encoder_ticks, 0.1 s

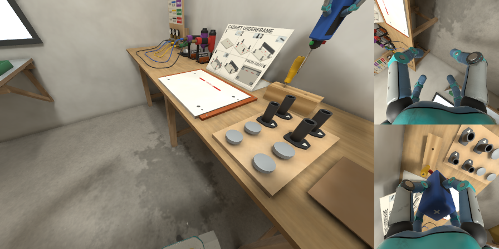R joints 65 76 -46 68 84 -101 -78, 506 -548 326, 5 -4 -100, 12 99 -3, 34, tips 0 -23 121, 24 0 122, 0 25 122, -24 0 122. L joints 74 94 -58 129 -90 60 -132, 443 301 368, 52 -24 -82, -83 10 -55, 70, tips 0 42 123, 41 0 123, 0 -42 123, -42 0 123. Torso joints 522. Base. Head -15 42. Camera 157 -22 323, 72 -19 -67, -26 -97 0
2789,2912,1529,2821,3008,896,1163,34,0,-23,121,24,0,122,0,25,122,-24,0,122,2889,3119,1385,3513,1019,2736,547,70,0,42,123,41,0,123,0,-42,123,-42,0,123,522,0,0,2048,1878,2526

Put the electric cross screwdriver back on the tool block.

2763,2933,1529,2750,3020,904,873,20,0,15,92,-23,0,75,0,-24,73,24,0,75,2888,3120,1385,3513,1019,2735,546,70,0,42,123,42,0,123,0,-42,123,-42,0,123,523,0,0,2048,1879,2526
